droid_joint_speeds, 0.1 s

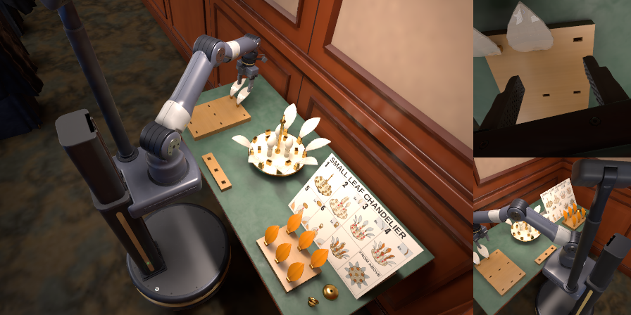R joints -30 65 41 3 82 19, 579 307 143, -14 -3 -99, 18 -98 0, 67. Torso joints 559. Base. Camera -55 -752 1096, 31 55 -78, 88 -48 1

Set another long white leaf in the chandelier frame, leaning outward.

[-0.03, 0.27, -0.22, 0.07, -0.08, 0.42, 0.39, 0.000, 0.000, 0.000, 0.00]
